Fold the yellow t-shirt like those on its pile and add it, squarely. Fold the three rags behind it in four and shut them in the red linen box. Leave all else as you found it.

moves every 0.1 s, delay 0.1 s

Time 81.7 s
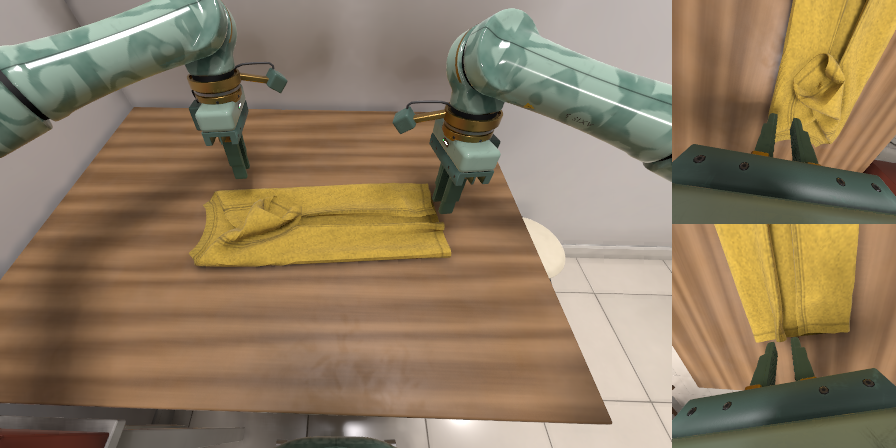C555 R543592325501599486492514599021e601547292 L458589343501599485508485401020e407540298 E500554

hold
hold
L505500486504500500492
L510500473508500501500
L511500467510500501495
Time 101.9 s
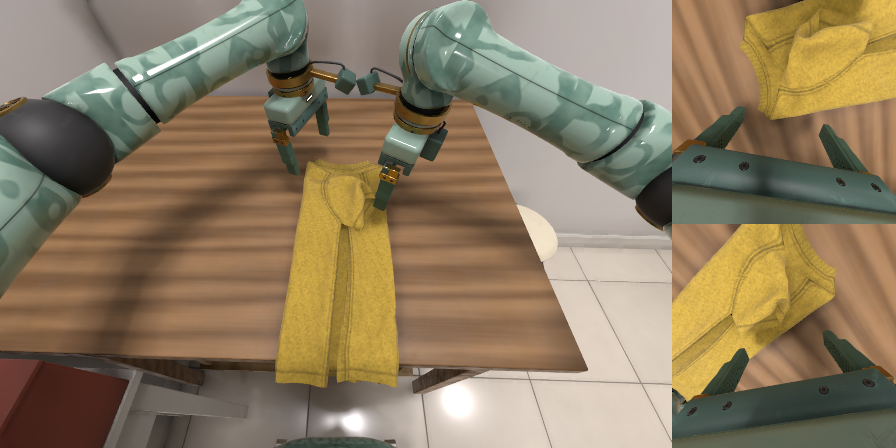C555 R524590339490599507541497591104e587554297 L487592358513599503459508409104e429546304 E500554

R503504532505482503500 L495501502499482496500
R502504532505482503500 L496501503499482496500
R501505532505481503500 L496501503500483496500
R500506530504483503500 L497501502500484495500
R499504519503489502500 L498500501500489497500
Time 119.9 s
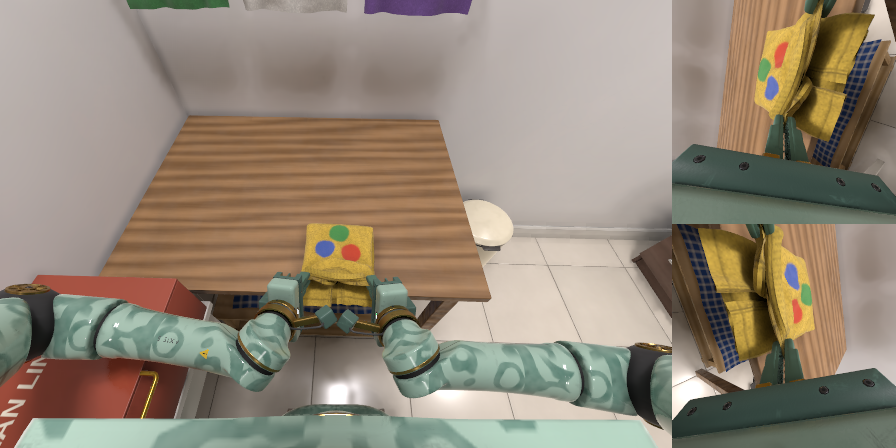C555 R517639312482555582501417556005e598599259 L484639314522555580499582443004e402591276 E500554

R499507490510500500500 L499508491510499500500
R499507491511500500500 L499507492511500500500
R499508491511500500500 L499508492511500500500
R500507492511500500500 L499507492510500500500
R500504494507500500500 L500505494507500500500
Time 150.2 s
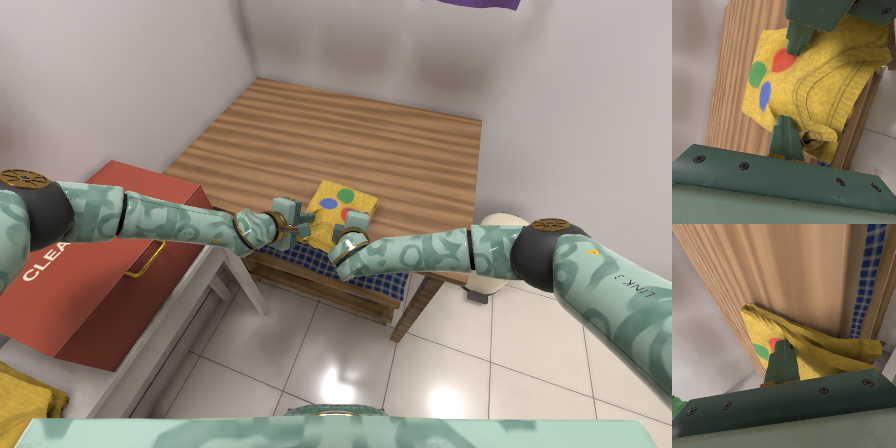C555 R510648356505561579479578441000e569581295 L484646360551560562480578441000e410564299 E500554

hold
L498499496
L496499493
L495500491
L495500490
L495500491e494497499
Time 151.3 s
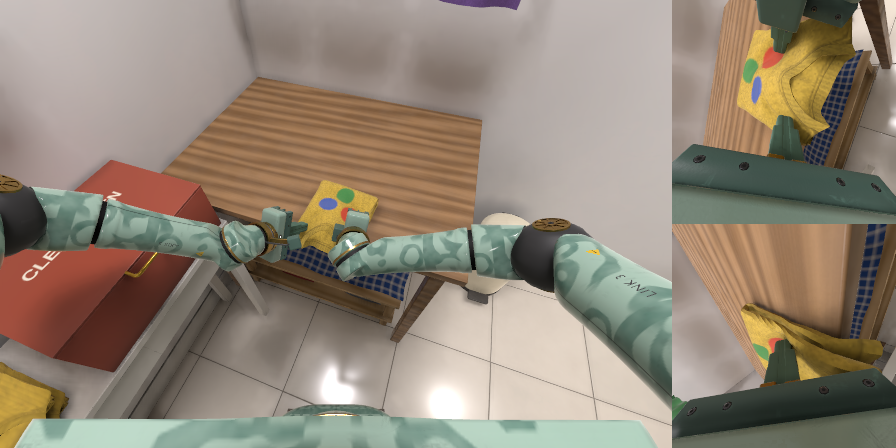C555 R510647356505561579479578441000e569581295 L480646352551559562480578441000e403563297 E500554

L494501491
L494501491
hold
hold
hold
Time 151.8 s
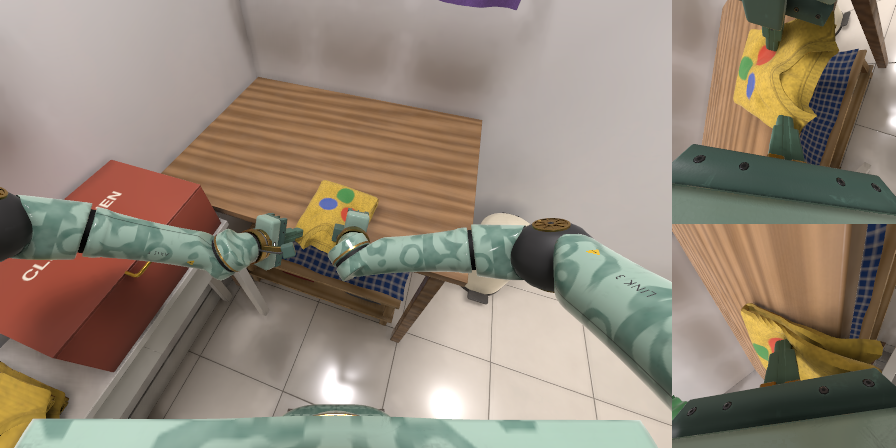C555 R510647356505561579479578441000e569581295 L477647349551559562480578441000e401563295 E500554

hold
R500500499496500501500 L502489501
R500500499491500503500 L504480504
R500500499489500504500 L505481507
R500501499490500504500 L507488509
R500501500492500503500 L509494513
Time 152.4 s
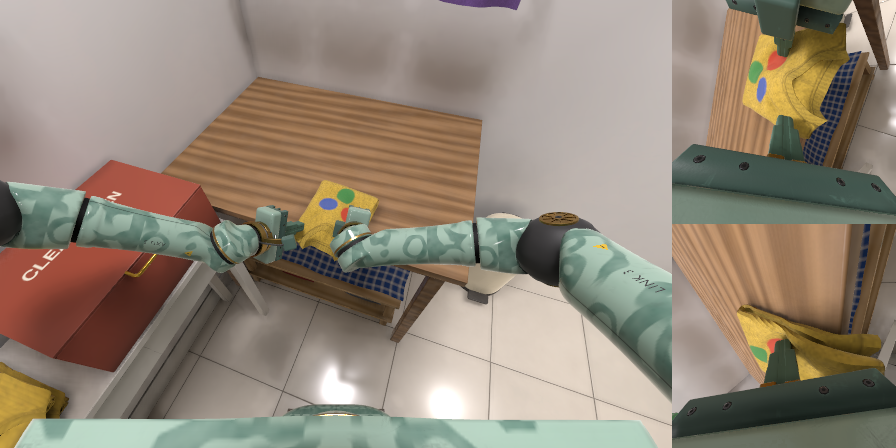C555 R510647356502569572476570433000e571578297 L479640350551560562480578441000e401558297 E500554

R500501499493500502500 L511498517
R500500499494500502500 L513500520
R500500499495500502500 L513501522
R500501500495500502500 L512501521
R500501500494500502500 L510502518
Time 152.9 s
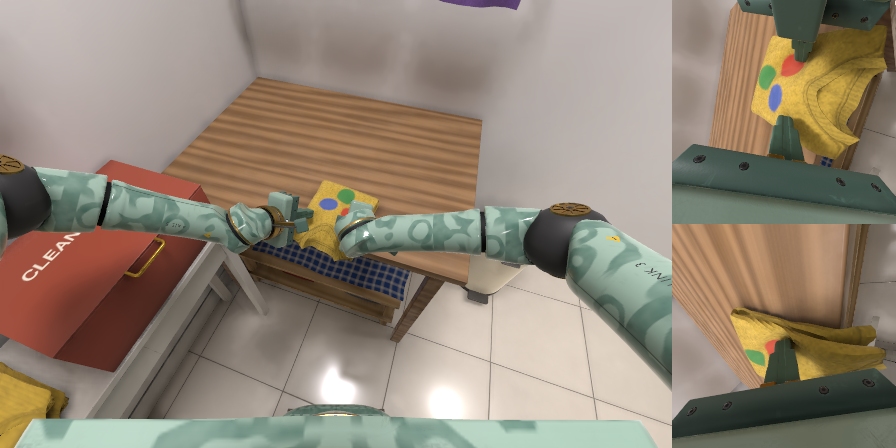C555 R510647356499577564474562426000e572576298 L485640361551559562480578441000e410559301 E500554

R500501499493500502500 L507504513
R500501498493500502500 L504508508e512505503
R500502498492500503500 L502515505e510511499
R500502499492500503500 L501520503
L500515501
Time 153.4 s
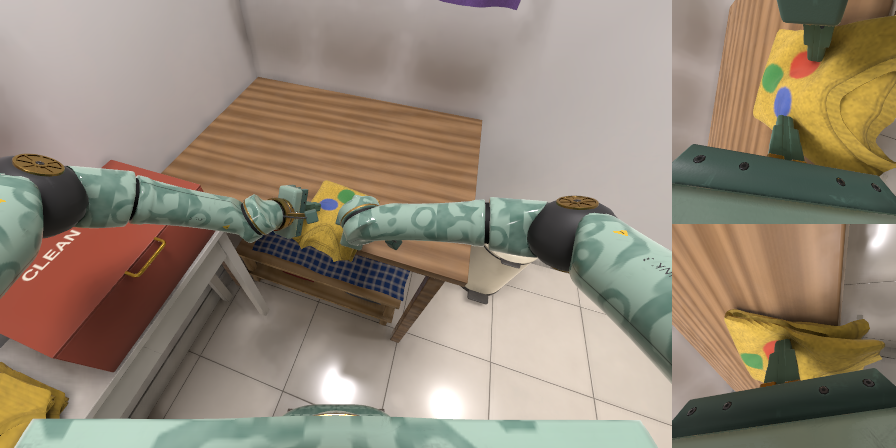C555 R510648356496584554471551419000e573574299 L488645366551560562480578441000e416564302 E500554

hold
R500501499499500500500
hold
hold
R499501497 L498501496
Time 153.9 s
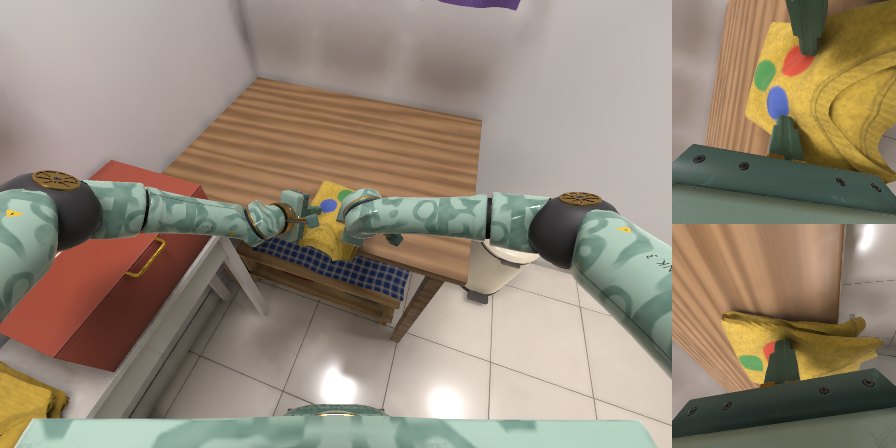C555 R510648356495586552471548417000e573574299 L488647367551559562480579442000e416566301 E500554

R498501494 L497501493
R497501492 L497502491
R497501492 L496501490
R498501492 L496501489
R498501492 L496501490
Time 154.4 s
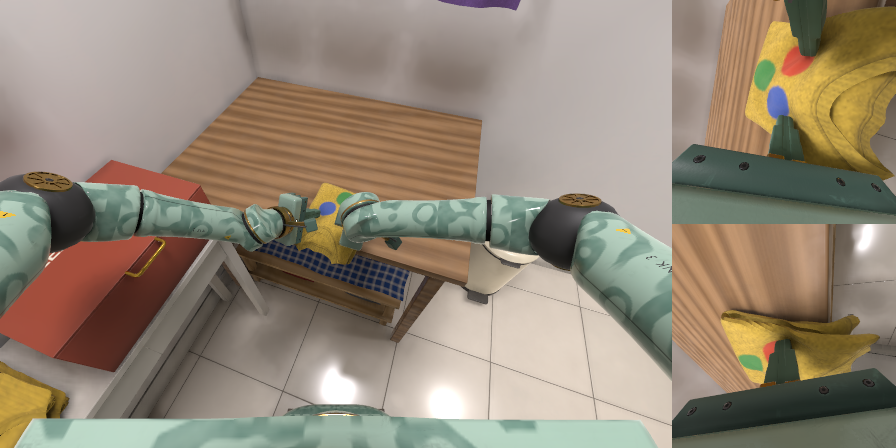C555 R508648353495586552471548417000e573574299 L487647363551559562480579442000e413565300 E500554

R498501492 L497502490
R498501493 L497502490
R499501495 L497501493
hold
hold
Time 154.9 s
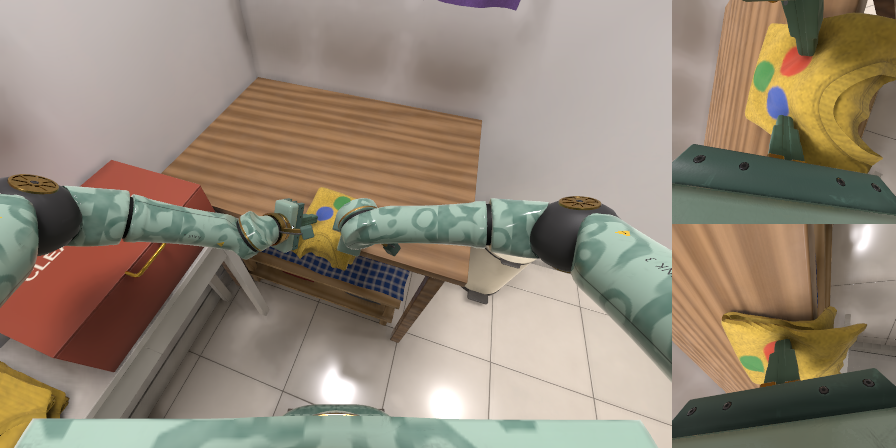C555 R507648350495586551471548417000e573575299 L486647360551559562480579442000e411565299 E500554

R500501500
hold
hold
L495489491503500500500
L491478484506500498500
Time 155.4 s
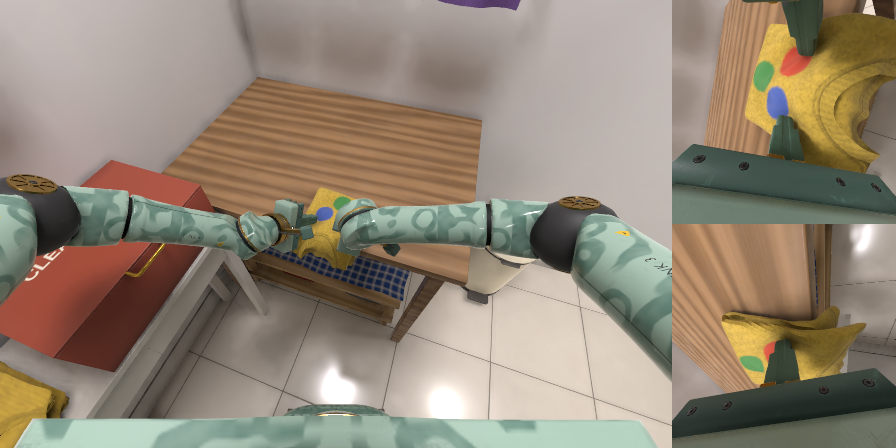C555 R507648350495586551471548417000e573575299 L486647360551559562480579442000e411565299 E500554

L488478479509500497500
L488485477510500497500e474508482
L487493474511500497500e476515478
L487497471512500496500e477520473
L486501470513500495500e480523471
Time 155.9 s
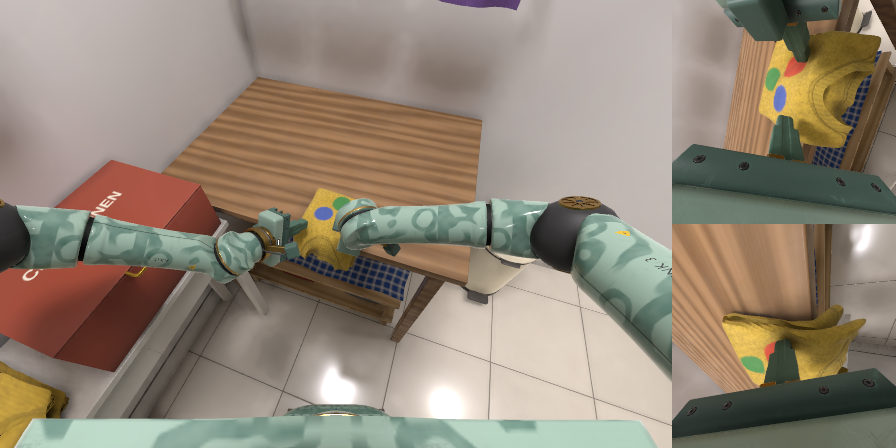C555 R507648350495586551471548417000e573575298 L479640347554546571484588456000e395569289 E500554

L487502471513500495500
L489507474513500495500
L491511478513500496500
L493519481512500496500
L495523484511500496500
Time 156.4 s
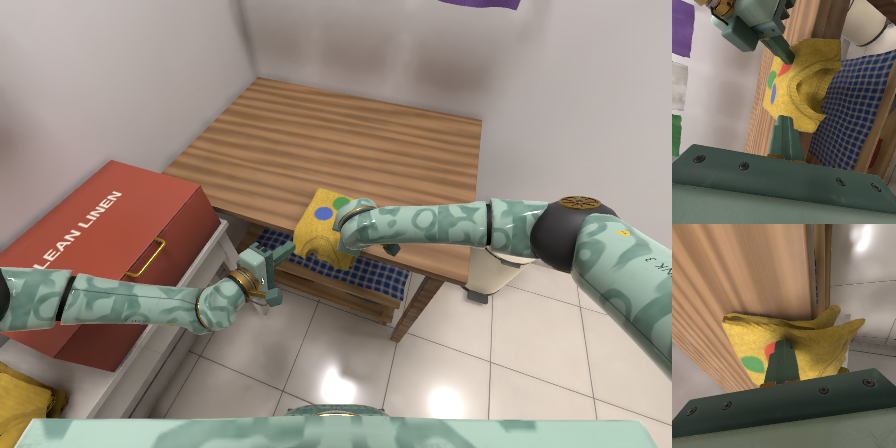C555 R507648350495586551471548417000e573575299 L474643335556527578490596474000e391579278 E500554

L498517489507500497500
L499506496
hold
hold
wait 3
L503506504502500499540
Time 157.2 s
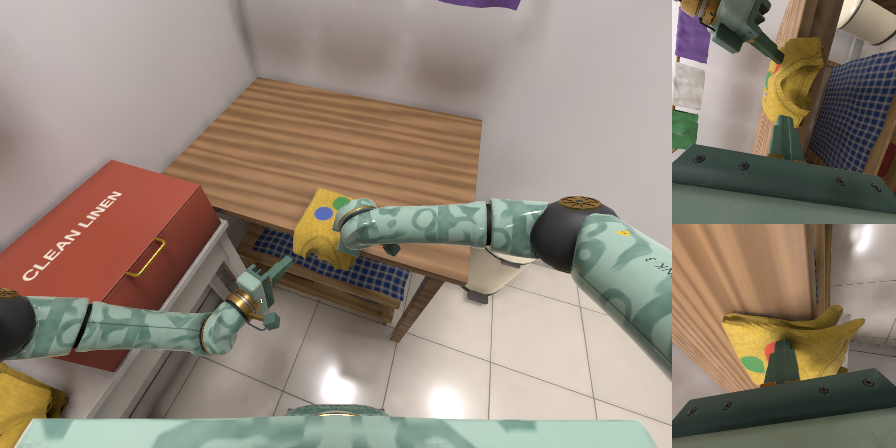C555 R507648350495586551471548417000e573575299 L473649331557516580494599484000e394586274 E500554

L507512509504500499540
L508513513503500499540e520511507
L507509515502500499540
L506505518501500500540
L506503519500499500530
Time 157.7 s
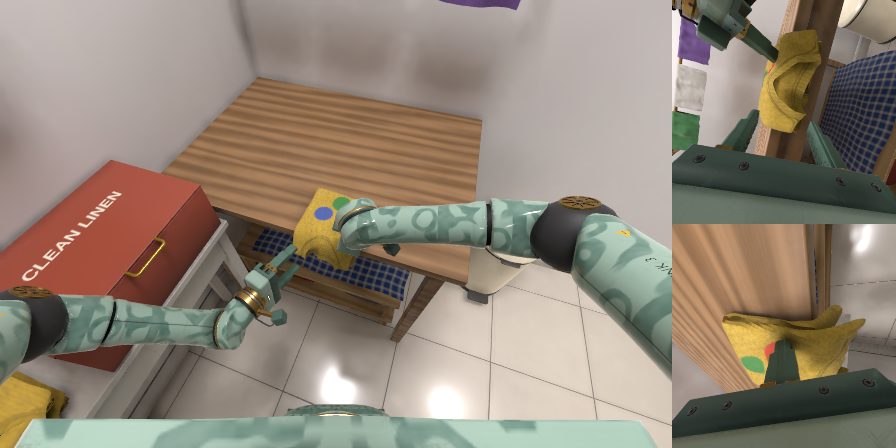C555 R507648350495586551471548417000e573575299 L476654336558512581496599488080e402590276 E500554

L507502519
L507501519500500500500
L507500519
L506500519
L506500519
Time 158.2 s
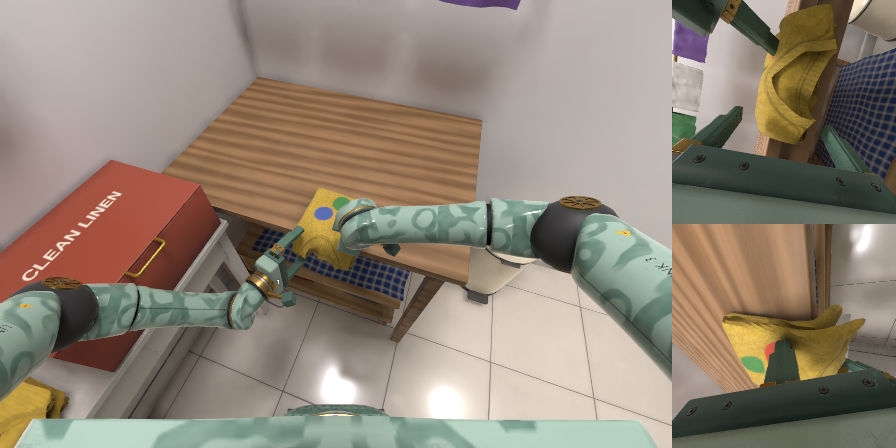C555 R507648350495586551471548417000e573575299 L480655347558511581497599489110e410591280 E500554

L506500518
L504500512
hold
hold
hold
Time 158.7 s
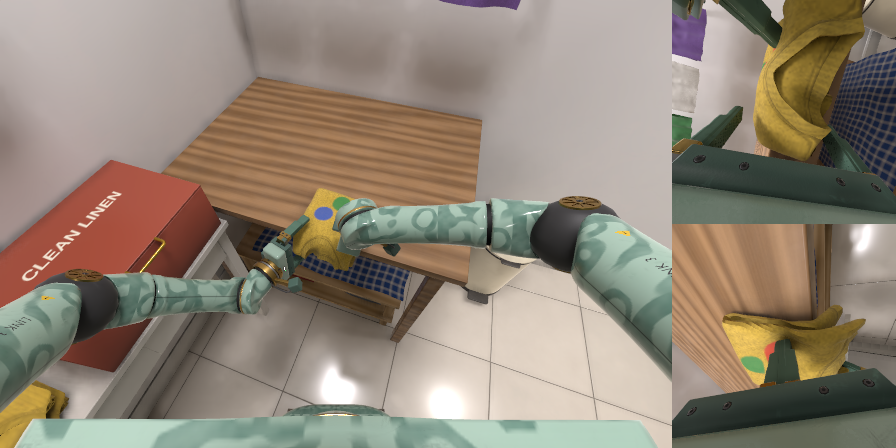C555 R507648350495586551471548417000e573575299 L482655353558511581496599489110e414592282 E500554

hold
L500495499
L500490499
L499489500
L500491499e494493504
Re499497501 L499492497e494494503
